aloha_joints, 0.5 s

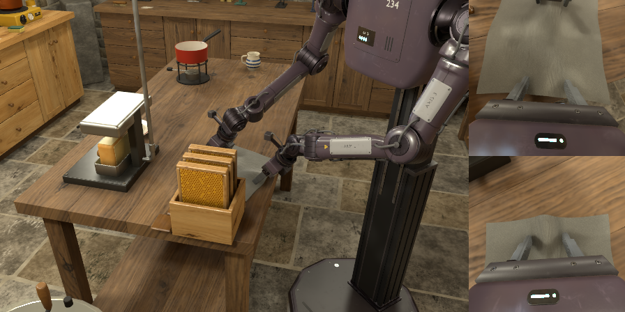R joints -16 30 -8 87 10 -61 -104, 385 -458 840, 20 -47 -86, -92 -39 0, 62. L joints 20 -3 -85 64 -6 -33 28, 296 -253 839, 24 -56 -79, -92 -39 0, 72. Torso joints 927. Camera 1003 752 1681, -43 -73 -53, -86 51 0
[0.342, -0.054, -1.481, 1.117, -0.099, -0.575, 0.496, 0.66, -0.287, 0.520, -0.138, 1.516, 0.175, -1.061, -1.813, 0.57, 0.927]

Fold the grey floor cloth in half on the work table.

[0.343, -0.061, -1.485, 1.101, -0.094, -0.569, 0.492, 0.48, -0.286, 0.520, -0.140, 1.512, 0.176, -1.059, -1.812, 0.36, 0.927]
